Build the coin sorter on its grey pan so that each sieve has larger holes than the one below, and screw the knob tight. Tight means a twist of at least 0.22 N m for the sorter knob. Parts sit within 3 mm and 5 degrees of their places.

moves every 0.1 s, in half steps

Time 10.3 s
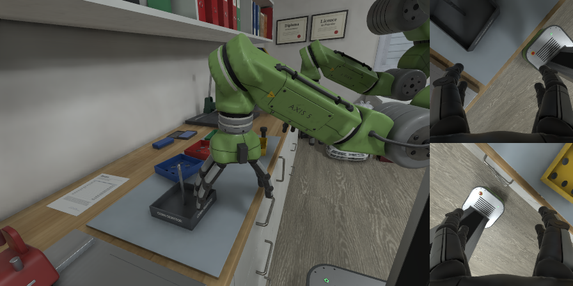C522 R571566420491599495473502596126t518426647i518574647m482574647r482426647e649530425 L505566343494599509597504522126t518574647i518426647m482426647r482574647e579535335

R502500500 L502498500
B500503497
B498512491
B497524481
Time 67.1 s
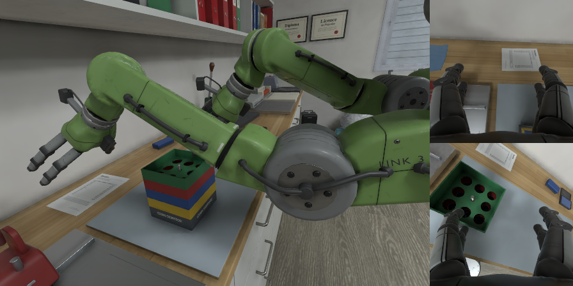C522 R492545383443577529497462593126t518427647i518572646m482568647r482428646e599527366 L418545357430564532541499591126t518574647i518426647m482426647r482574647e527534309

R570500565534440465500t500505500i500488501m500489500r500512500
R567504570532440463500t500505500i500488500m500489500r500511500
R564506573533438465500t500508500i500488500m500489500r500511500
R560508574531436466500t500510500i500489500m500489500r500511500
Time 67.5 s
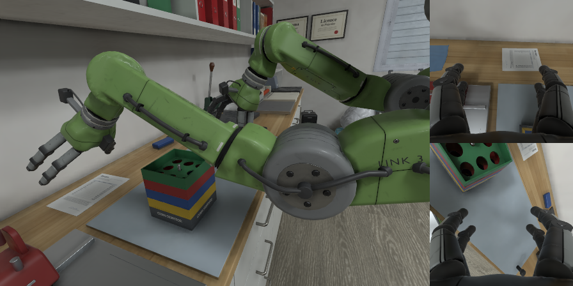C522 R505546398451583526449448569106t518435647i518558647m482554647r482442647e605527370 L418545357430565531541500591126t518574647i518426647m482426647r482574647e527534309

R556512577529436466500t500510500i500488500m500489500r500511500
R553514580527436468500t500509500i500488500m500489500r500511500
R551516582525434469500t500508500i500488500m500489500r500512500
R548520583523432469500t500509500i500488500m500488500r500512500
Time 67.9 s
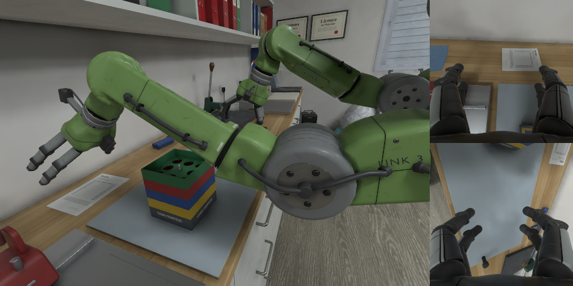C522 R516550414459589521414455525080t518447647i518544647m482541647r482456647e607527375 L418545357430565531541500591126t518574647i518426647m482426647r482574647e527534309

R546522583521432470500t500509500i500488500m500488500r500512500
R544522586520432472500t500510500i500489500m500495500r500512500
R544520586518430473500t500510500i500495500m500495500r500505500
R544520586518428475500t500510500i500496500r500505500
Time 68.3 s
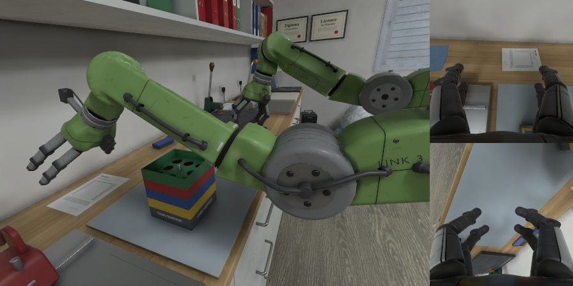C522 R525555432468594516408473473056t518459647i518531647m482532647r482469647e604527382 L418545357430564531541500591126t518574647i518426647m482426647r482574647e527534309

R544522584516428475500t500512500
R544522584515428476500t500506499i500488498m500489498r500512498
R544520584513428478500t500502500i500499500m500499500r500501500
R544522586511428479500t500504499i500496499m500496499r500503499
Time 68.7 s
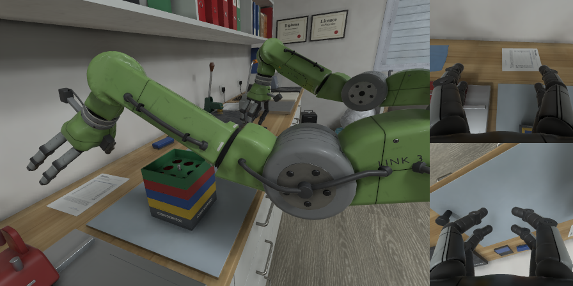C522 R534560451477597511432492427040t518469647i518525646m482525646r482476646e600526393 L418545357430564531541500591126t518574647i518426647m482426647r482574647e527534309

R544522584509426479500t500502500i500504501m500504501r500495501
R544520584507426480500m500503500
R544522584506426482500
R544522584506424482500r500499500
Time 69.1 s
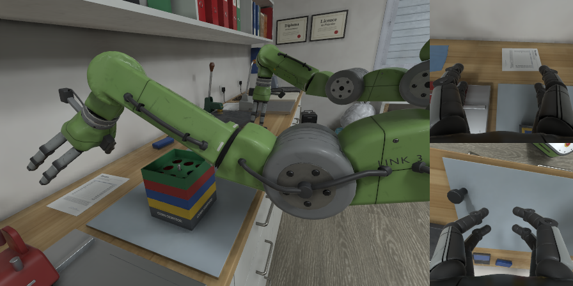C522 R543565469487599505480503402041t518471647i518528647m482528647r482471647e596524406 L418545357430564531541500591126t518574647i518426647m482426647r482574647e527534309

R542522584504424484500
R542520584502426485500
R541520581500428485500
R535516565500440490500
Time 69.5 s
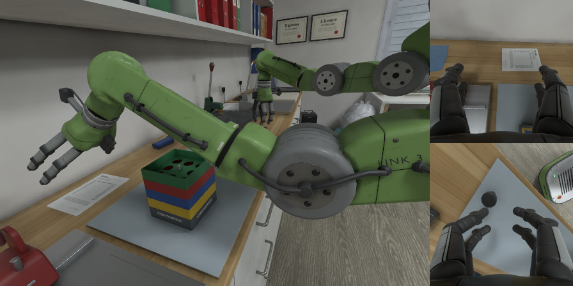C522 R552570487497600500534501406042t518471647i518528647m482529646r482471647e594520421 L418545357430564531541500591126t518574647i518426647m482426647r482574647e527534309

R526512547500454494500
R514504523501474496500
R503500505
hold
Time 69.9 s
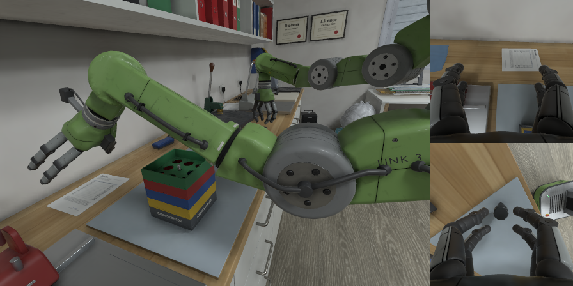C522 R555571494500600499554499416042t518471647i518528647m482529646r482471647e593517427 L418545358430564531541500591126t518574647i518426647m482426647r482574647e528534309

hold
hold
Re498520500
hold
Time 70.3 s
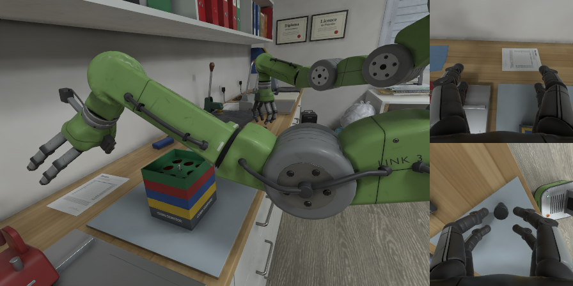C522 R555571494500600500554499416042t518471647i518528647m482529646r482471647e593518427 L418545357430564531541500591126t518574647i518426647m482426647r482574647e528534309

hold
R501508498 L502500500
R501522496 L502500501
R499532496502500501500
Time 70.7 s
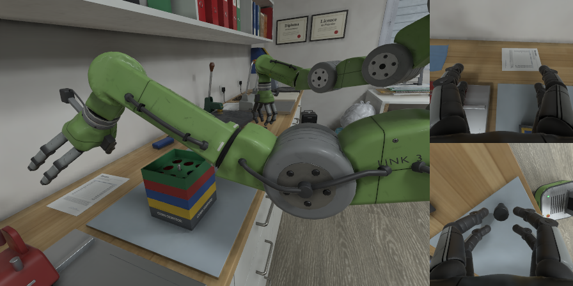C522 R555574494500600500554499416042t518471647i518528647m482529646r482471647e593520427 L418545358430565531541500591126t518574647i518426647m482426647r482574647e528534309

R500534498 L500498500502500501500
R501532498
R501526498
R501514498
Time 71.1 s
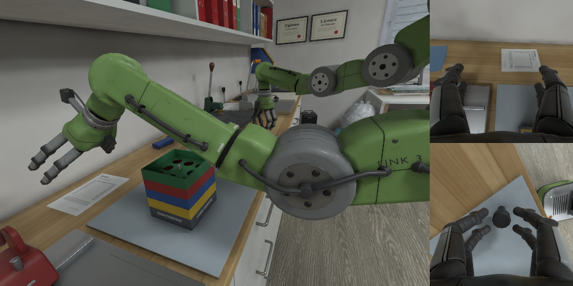C522 R555581494500600500554500416042t518471647i518528647m482529646r482471647e593523426 L418545358430564532541500591126t518574647i518426647m482426647r482574647e528534309

hold
hold
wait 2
R501498496
hold
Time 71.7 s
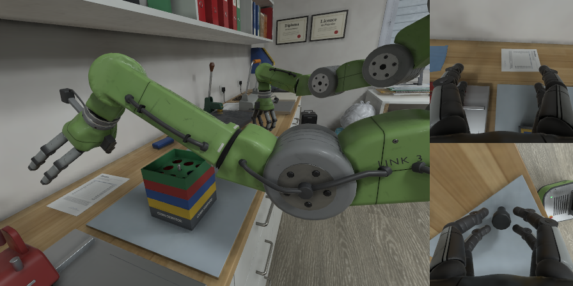C522 R555581493500600501554501416042t518471647i518528647m482529646r482471647e593523426 L418545358430564532541500591126t518574647i518426647m482426647r482574647e528534309

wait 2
Rt500505500i500494500m500495500r500505500
hold
Rt500505500i500494500r500505500
Rt500505500i500494500m500495500r500505500
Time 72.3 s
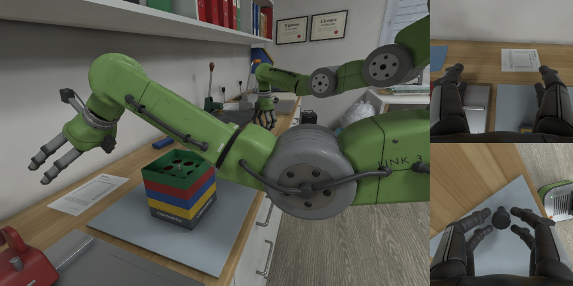C522 R555581493500600501554501416032t518475647i518523647m482525646r482476647e593523426 L418545358430564532541500591126t518574647i518426647m482426647r482574647e528534309

Rt500505500i500494500m500495500r500505500
Rt500505500i500494500r500505500
Rt500505500i500494500m500495500r500505500
Rt500505500i500494500m500496500r500505500
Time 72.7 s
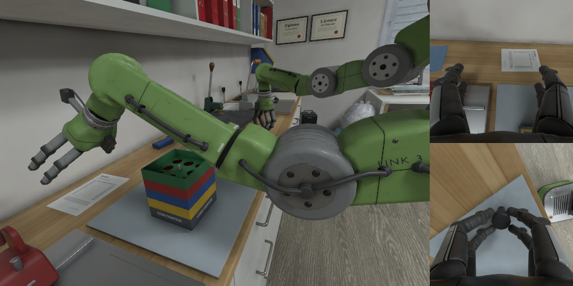C522 R555581493500600501554501416019t518482647i518517647m482520646r482481647e593523426 L418545358430564532541500591126t518574647i518426647m482426647r482574647e528534309

Rt500505500i500494500m500495500r500505500
Rt500505500i500497500m500495500r500505500
R499486496t501500500i500499499m500495500r500500499
R499466494t500501499i500496498m500499499r500502499
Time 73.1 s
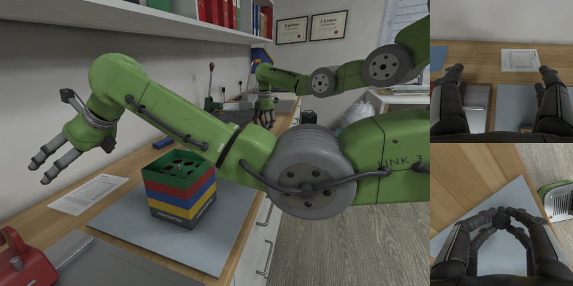C522 R555581493500600500554501416014t518485647i518515648m482516647r482484647e593523425 L418545358430564532541500591126t518574647i518426647m482426647r482574647e528534309

R492442484500494500500t500508497i500485494m500490496r500512495
R479424464500488500500t500514494i500479491m500484492r500521491e487492489 Le499498502
R465426441500480500500t500515494i500479491m500482492r500522491
R452442425498472500500t500515493i500477489m500480491r500523490
